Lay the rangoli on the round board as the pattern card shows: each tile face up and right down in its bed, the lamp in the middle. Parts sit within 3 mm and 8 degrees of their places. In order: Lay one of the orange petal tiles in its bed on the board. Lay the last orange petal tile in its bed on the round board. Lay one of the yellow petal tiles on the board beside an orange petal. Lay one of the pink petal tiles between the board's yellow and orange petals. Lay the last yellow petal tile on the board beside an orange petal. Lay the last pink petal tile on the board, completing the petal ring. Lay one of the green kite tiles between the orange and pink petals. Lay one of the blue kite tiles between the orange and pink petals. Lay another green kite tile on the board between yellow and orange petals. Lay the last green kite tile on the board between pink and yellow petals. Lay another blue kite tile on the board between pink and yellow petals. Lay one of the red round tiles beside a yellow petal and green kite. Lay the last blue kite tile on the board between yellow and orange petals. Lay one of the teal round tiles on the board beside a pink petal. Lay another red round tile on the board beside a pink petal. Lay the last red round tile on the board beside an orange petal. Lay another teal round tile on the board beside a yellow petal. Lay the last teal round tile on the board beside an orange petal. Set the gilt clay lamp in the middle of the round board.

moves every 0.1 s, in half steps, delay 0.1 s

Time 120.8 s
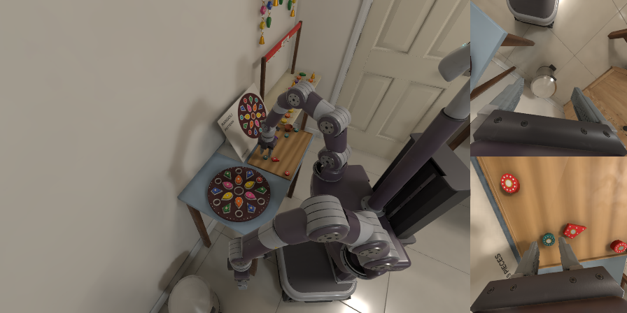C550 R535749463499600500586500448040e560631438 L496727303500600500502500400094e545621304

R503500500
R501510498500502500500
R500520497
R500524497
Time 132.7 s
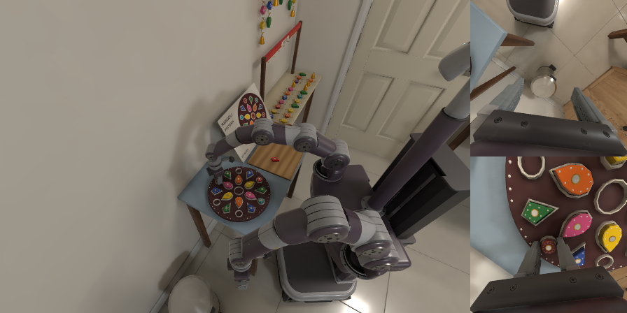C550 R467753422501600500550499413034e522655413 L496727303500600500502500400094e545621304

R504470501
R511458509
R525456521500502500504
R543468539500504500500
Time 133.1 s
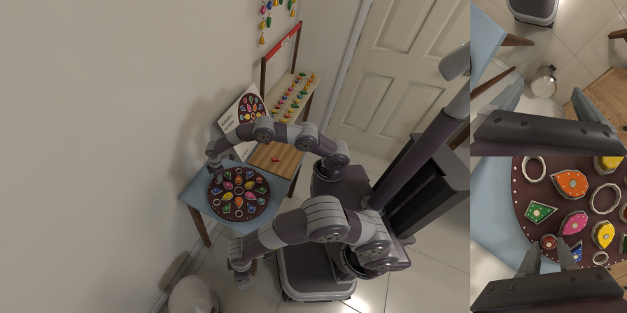C550 R468746424500600500550500413034e525648414 L496727303500600500502500400094e545621304

R562484557500504500500
R576492569500504500500
R584496578
R588498582501504498500
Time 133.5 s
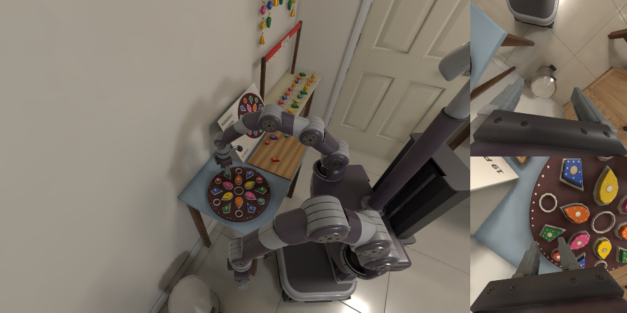C550 R479743434500600500547500412038e531641420 L496727303500600500502500400094e545621304

R590500583501504498500
R588500582501504498500
R587498580501504498500
R590498583501506498500
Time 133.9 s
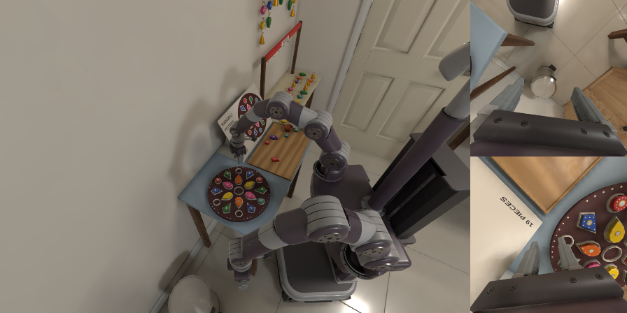C550 R500743454499600500544500410037e543634433 L496727303500600500502500400094e545621304

R590498583
R588500582501504498500
R588500582501504498500
R588502582501504498500
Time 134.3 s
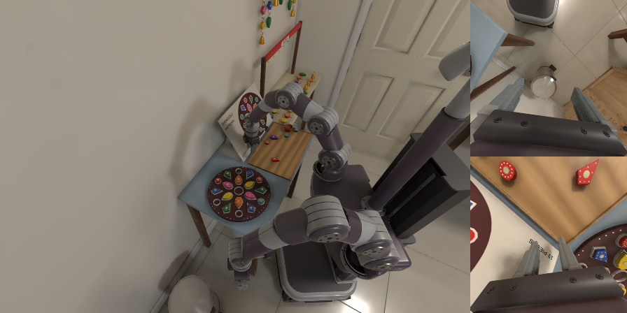C550 R516743469499600499542500409038e551633440 L496727303500600500502500400094e545621304

R588508582501506498500
R579516574
R567520564
R551520545503502500500
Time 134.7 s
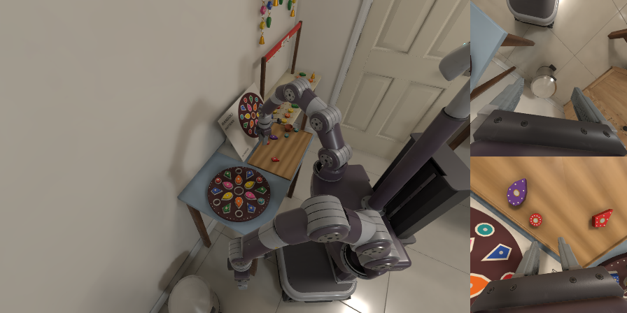C550 R534745486499600499539499408038e560634451 L496727303500600500502500400094e545621304

R531514529
R514506512501502498500
R506500502
hold
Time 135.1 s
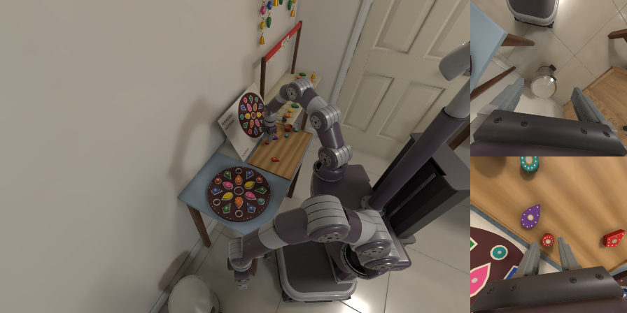C550 R541749493499600499538500407038e564638456 L496727303500600500502500400094e545621304

hold
R498508499
R497520500
R497526500
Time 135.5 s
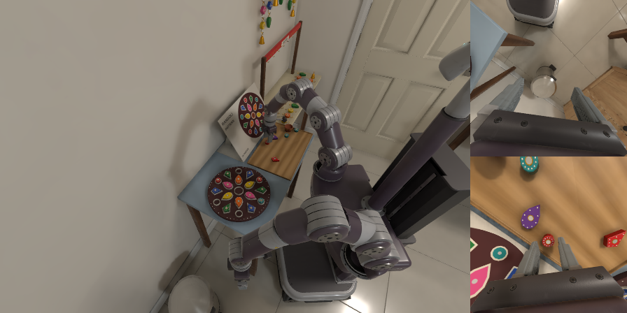C550 R541750493500600500537500407038e564638456 L496727303500600500502500400094e545621304

R500524500
R501518498
R503510497
hold
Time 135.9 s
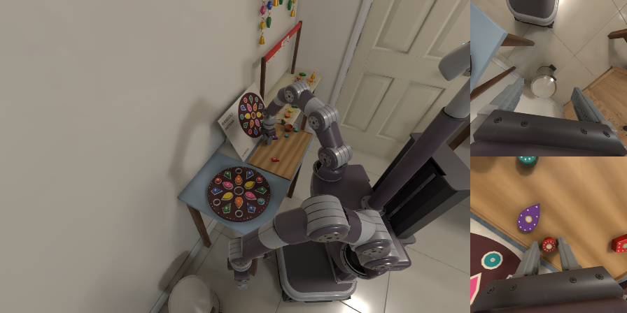C550 R540755494500600499537500407038e562642458 L496727303500600500502500400094e545621304

hold
hold
R501498498500500500462
hold
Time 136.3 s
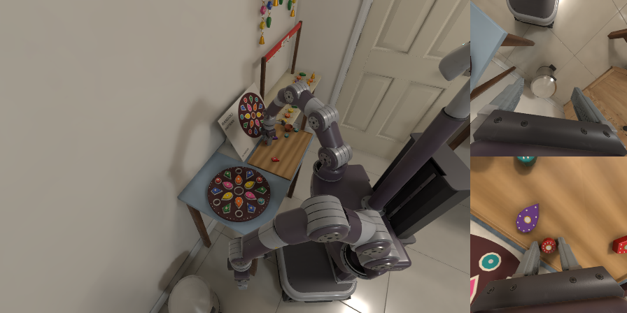C550 R540756493500600500537500407037e562642458 L496727303500600500502500400094e545621304

hold
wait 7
R500484497
R501468496
R499454489
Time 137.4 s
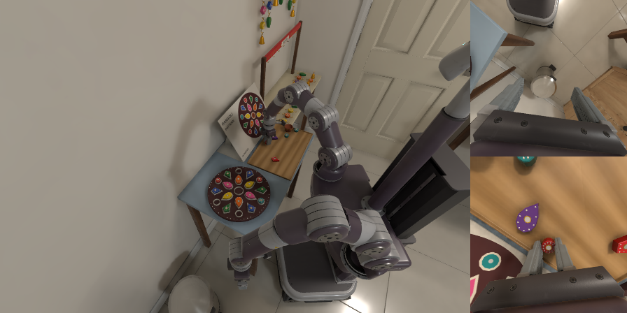C550 R540754493500600500537500407027e563640457 L496727304500600500502500400094e545621304

R494448479
R483456455500498500500
R475470430
R466486406500498500500
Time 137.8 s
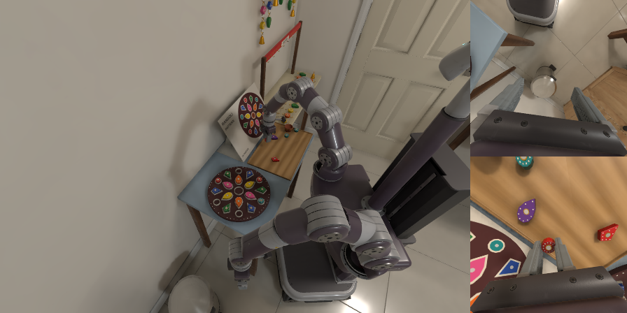C550 R537745486500600500538501408027e562632449 L496727303500600500502500400094e545621304

R459494393500496500500
R456498385497496500500
R457498386497496500500
R457500383497496500500
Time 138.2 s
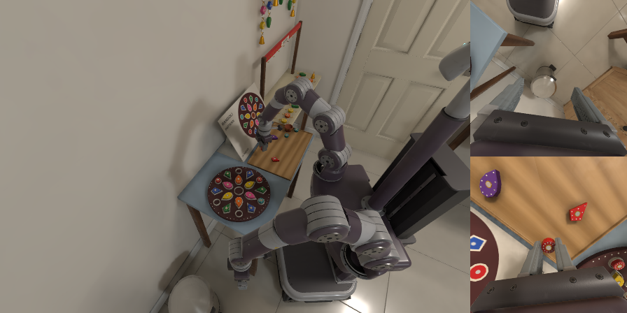C550 R530744467500600501540501408027e557628440 L496727303500600500502500400094e545621304

R456498385499496502500
R457498386497496503500
R459498384496496502500
R457498383497496500500
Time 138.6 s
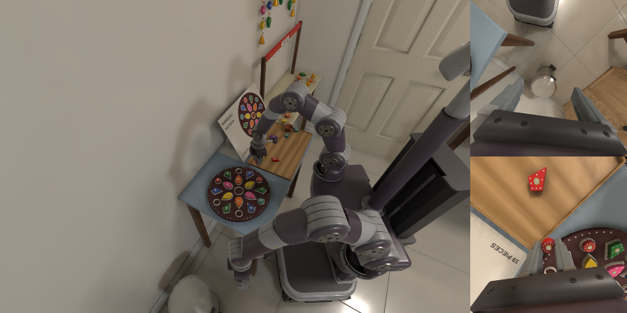C550 R521744443500600501542501409027e551626426 L496727303500600500502500400094e545621304

R456500385497496500500
R456500385
R457498383496496502500
R459498384
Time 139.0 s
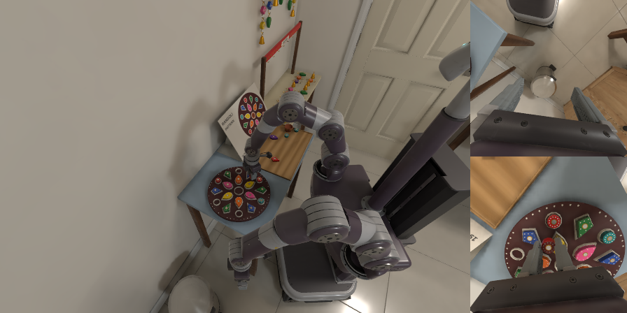C550 R510744415501600501545501411027e544626408 L496727303500600500502500400094e545621304

R457500383497496503500
R457502383499496502500
R457504386497496500500
R460510396497496500500
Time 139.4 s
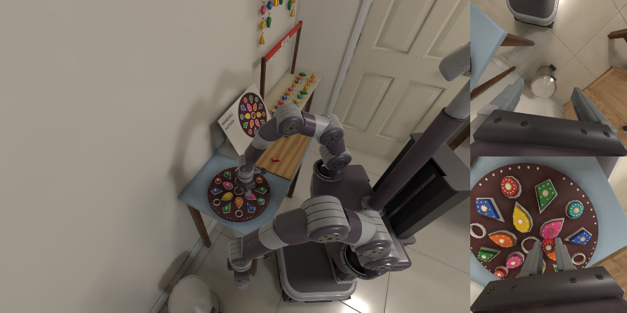C550 R502744394500600501547501412027e541628397 L496727303500600500502500400094e545621304

R466516409
R476516435
R487512463496498502500
R494506482
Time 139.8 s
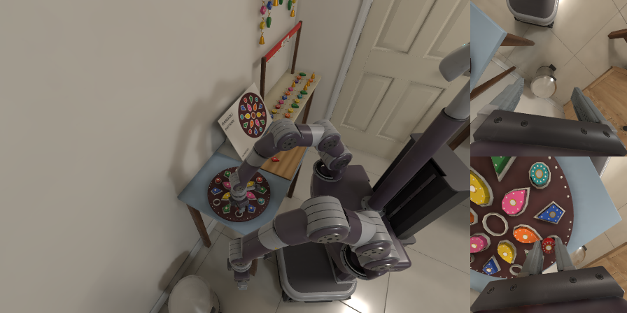C550 R495747375501600501549501413027e537635386 L496727303500600500502500400094e545621304

hold
hold
hold
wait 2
R500498503
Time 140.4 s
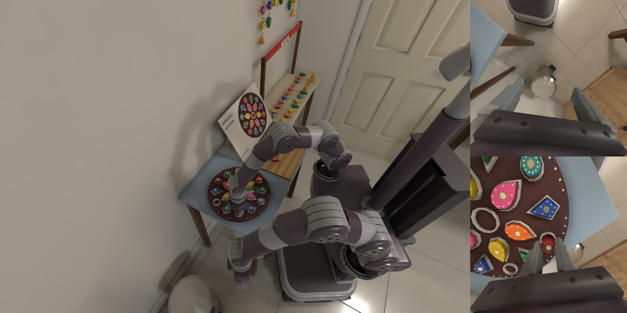C550 R494748373500600499549499413027e536636385 L496727303500600500502500400094e545621304

hold
hold
hold
R502508501
R504516501
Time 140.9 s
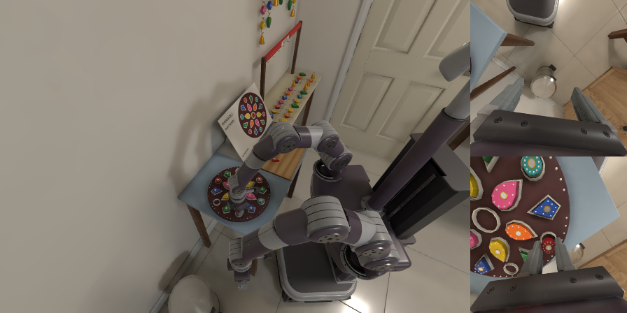C550 R494748373500600499549499413027e536636385 L496727303500600500502500400094e545621304

R503516500502500501500
R502514501
R502510501
R502508501500500500515
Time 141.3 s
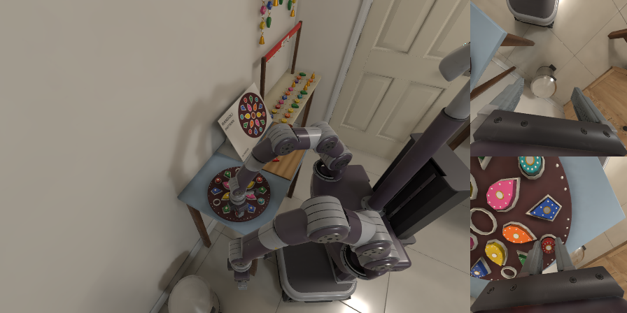C550 R494752374500600500549500413027e534638384 L496727303500600500502500400094e545621304

R503504500500500500507
hold
hold
hold
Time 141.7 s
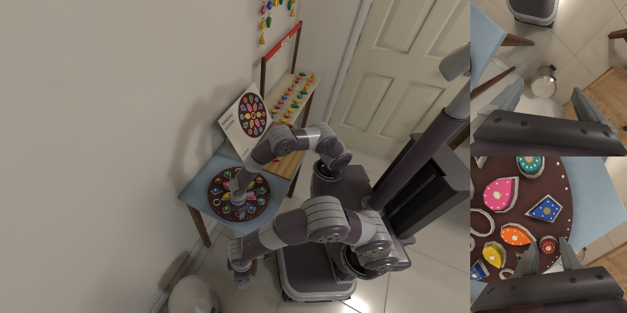C550 R494753373500600500549500413042e534639384 L496727303500600500502500400094e545621304

R502498501
hold
hold
R503484500
R503468503
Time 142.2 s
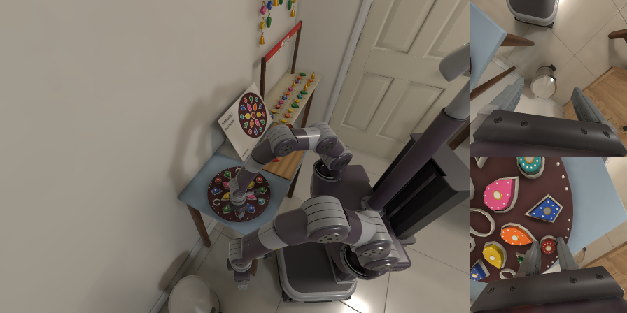C550 R494752374500600500549500413034e534639384 L496727303500600500502500400094e545621304

R510456513
R518452528500500500504
R533462554
R548478580
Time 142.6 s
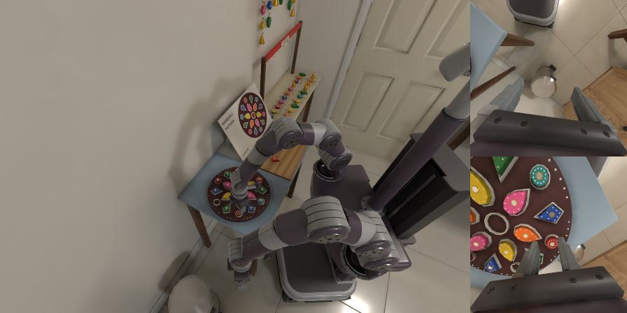C550 R497743378499600500549500413038e538632387 L496727303500600500502500400094e545621304

R558490598
R565496609
R567500613
R568500615
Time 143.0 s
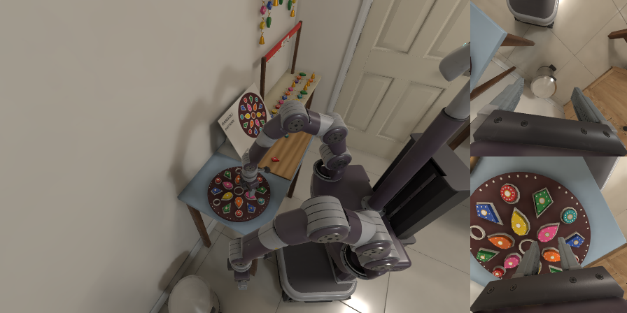C550 R509742399499600499549500413038e545625398 L496727303500600500502500400094e545621304

R568500615
R570498616
R571498614504498498500
R570500613
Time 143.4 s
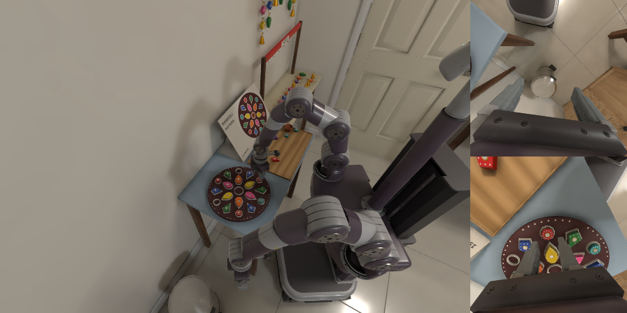C550 R523742423499600498550499413038e552622413 L496727303500600500502500400094e545621304

R568500615
R570500616
R571498614
R570498613
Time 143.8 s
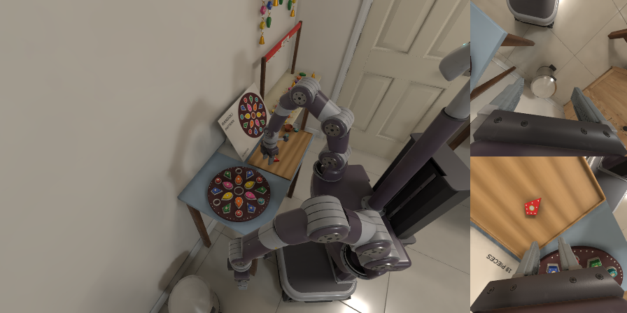C550 R537742447499600499550499413038e560621428 L496727303500600500502500400094e545621304

R570498613
R571498614
R571500614
R568500615
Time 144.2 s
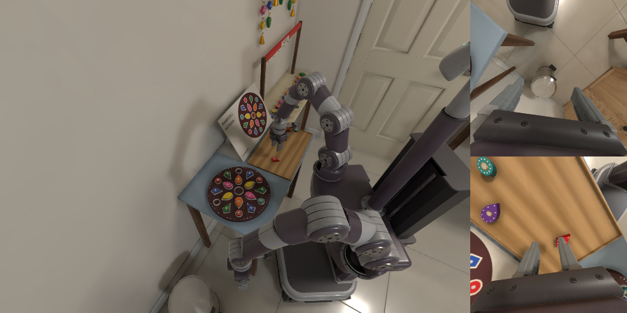C550 R552742471499600499550499413038e570623441 L496727303500600500502500400094e545621304

R570504613
R569508610
R563514602
R555520587
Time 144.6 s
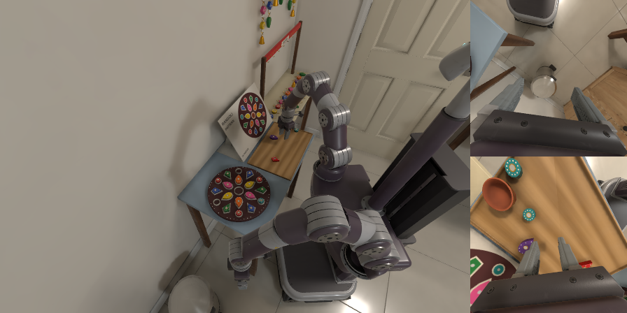C550 R566743495499600499550499413038e578629454 L496727303500600500502500400094e545621304

R540520562504500498500
R524514536
R511506517
hold
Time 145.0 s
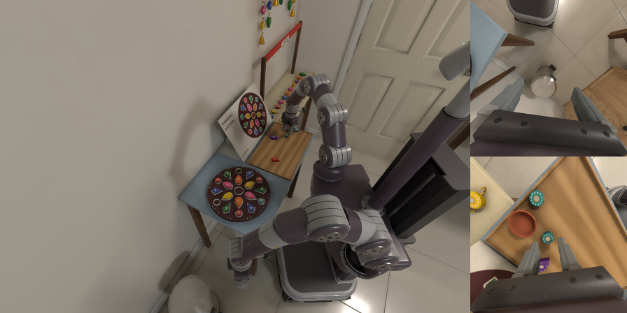C550 R573747507499600500550500414038e583637463 L496727303500600500502500400094e545621304

hold
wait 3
R503498497
hold
hold
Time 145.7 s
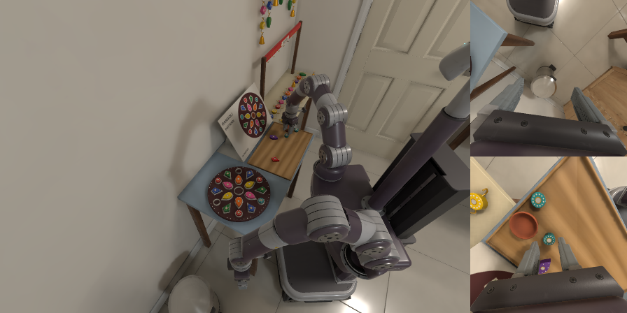C550 R573747507500600500550501414038e583637463 L496727303500600500502500400094e545621304

hold
R500510497
R497524497
R497532497
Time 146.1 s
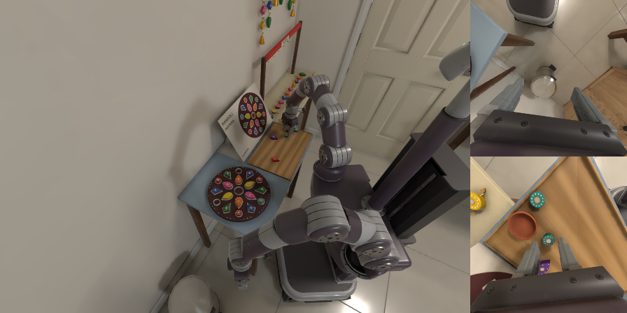C550 R572749507500600500550500414038e583638463 L496727303500600500502500400094e545621304

R500532497
R501522498
R501512498
hold
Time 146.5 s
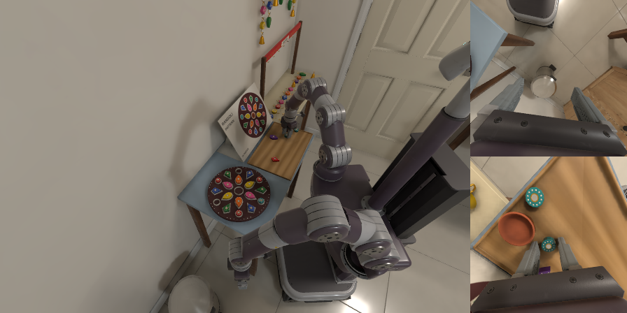C550 R572755507500600500550500414038e582642465 L496727303500600500502500400094e545621304

hold
hold
R503498500500500500462
hold
hold
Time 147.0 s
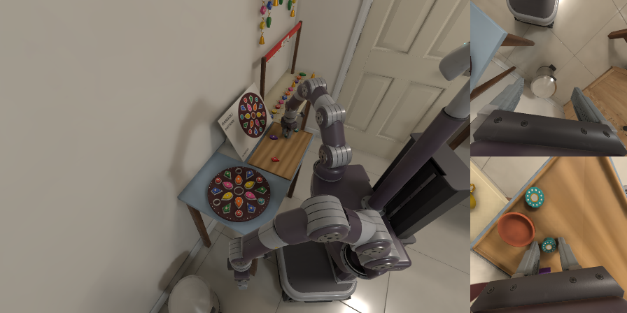C550 R572756507500600500550500414038e582643465 L496727303500600500502500400094e545621304

hold
hold
hold
hold
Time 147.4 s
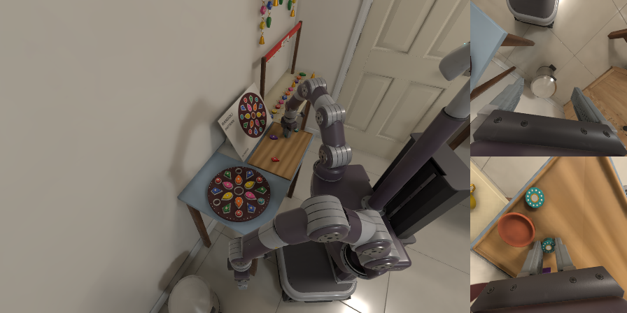C550 R572756507500600500550500414027e582643466 L496727303500600500502500400094e545621304

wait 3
R503484497
R503468497
R500454497
R497448495
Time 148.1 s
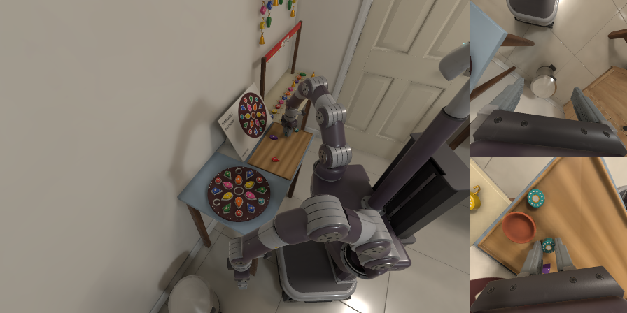C550 R572751507500600501550501413027e582641464 L496727303500600500502500400094e545621304

R487456481
R473472467
R451486443
R432494425
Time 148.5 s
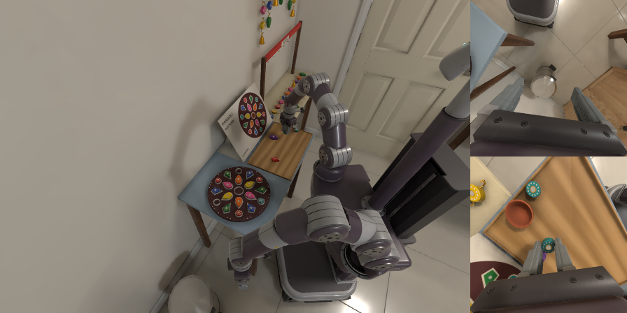C550 R566744500500600501550501414026e579632457 L496727303500600500502500400094e545621304

R420498409
R415498402
R412498400
R412498403
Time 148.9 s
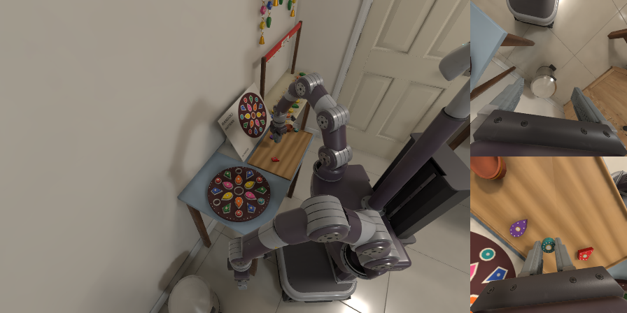C550 R550743483501600501550501413026e571629450 L496727303500600500502500400094e545621304

R413498401
R413498401
R413498398
R412500400
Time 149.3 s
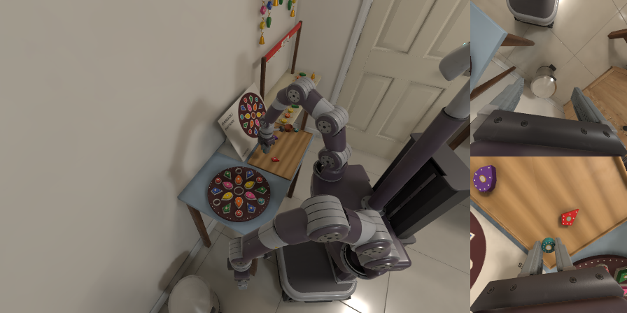C550 R532743462501600501550501413026e559627438 L496727303500600500502500400094e545621304

R410500399
R413498401497502503500
R413498401
R413498401
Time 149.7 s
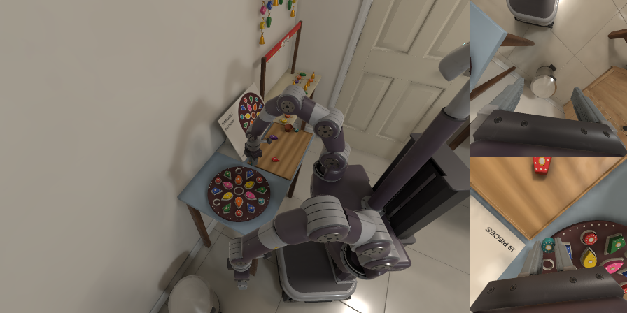C550 R513743441500600502549501413026e549628426 L496727303500600500502500400094e545621304

R413498401
R413498401
R412498400
R412500403
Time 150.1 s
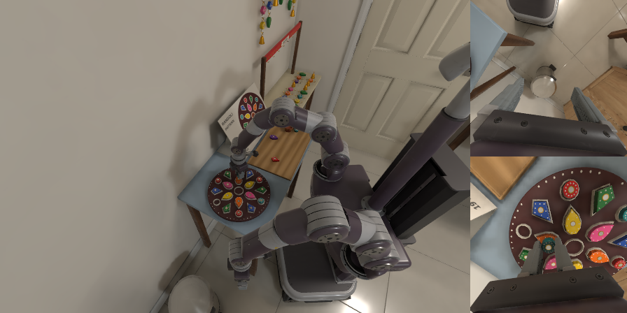C550 R492743418500600502549501413026e537633410 L496727303499600500502500400094e545621304

R412502400
R415504402
R423510412
R431516424
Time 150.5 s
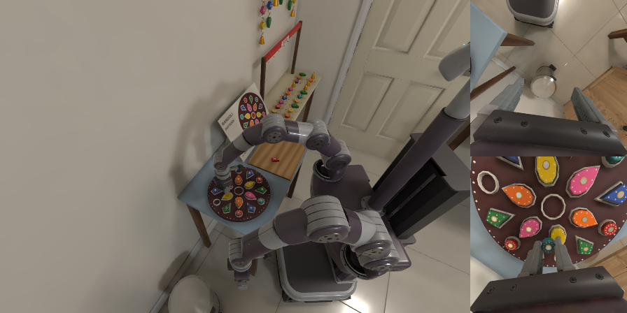C550 R476744400501600502549501413026e530640401 L496727303499600500502500400094e545621304

R451516446497500503500
R472512468
R489506485
hold
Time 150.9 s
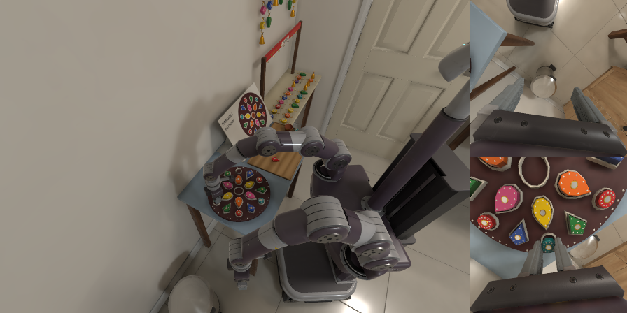C550 R466748390500600501549501413026e524651395 L496727303500600500502500400094e545621304

R500498500
hold
R500498500500504500500
R502500501500526500500
R502504501500544500500
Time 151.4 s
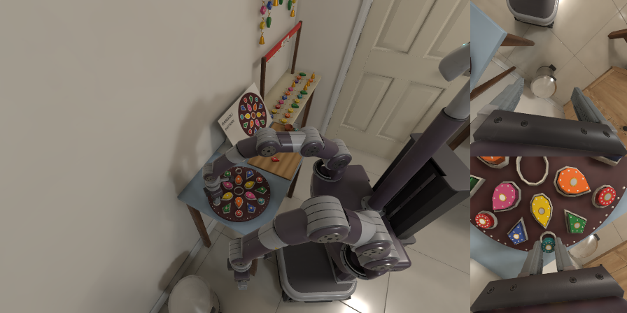C550 R466748389499600500548501412026e524651394 L496727303500600500502500400094e545621304

R502508501500534500500
R502512501
R502514501
R502514501
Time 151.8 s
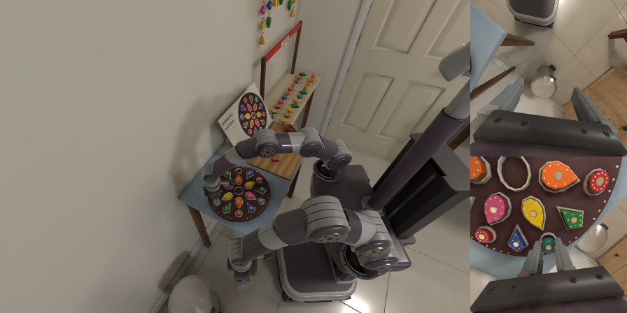C550 R466750390500600501528501404026e523653395 L496727303500600500502500400094e545621304

R502510501
R503506500500500500514
R503504500500500500508
hold
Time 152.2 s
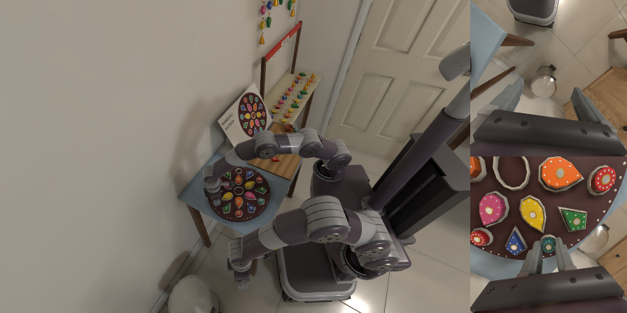C550 R466752390500600501528501404040e522654395 L496727303500600500502500400094e545621304

R500498500
hold
hold
hold
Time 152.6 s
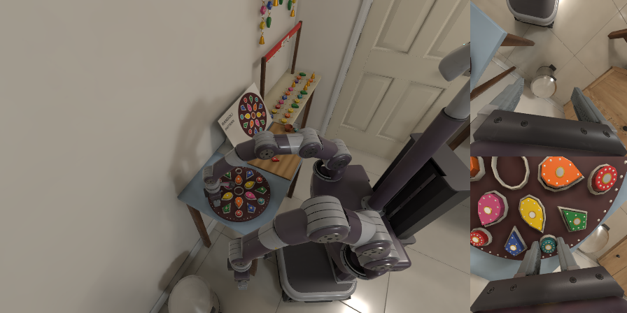C550 R466753390500600501528501404034e522655394 L496727303500600500502500400094e545621304

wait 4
R503498503
hold
hold
R503498500
hold
R503496500
R503484500
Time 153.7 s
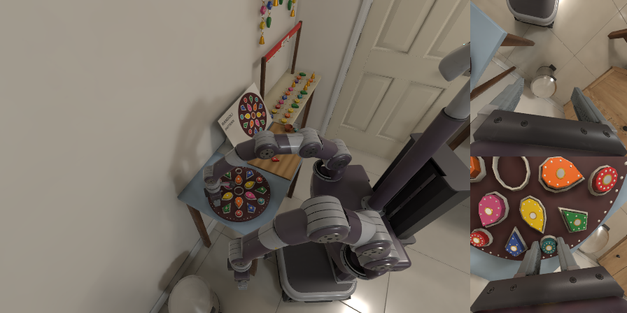C550 R466752390500600501528501404034e522654395 L496727303500600500502500400094e545621304

R503470503
R512456510
R525450523500502500504
R544462544
